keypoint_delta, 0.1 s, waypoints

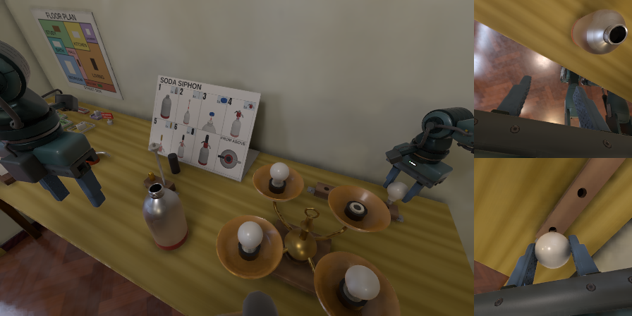R 434 430 387, 0 100 1, -40 -1 92, 45. L -274 281 242, 0 100 0, 98 0 -18, 62. Base. Camera 528, 0 63 77, 100 0 0

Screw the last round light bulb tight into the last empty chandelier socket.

R460400480518500518482500482 L499500500501500499501500500 B500500500
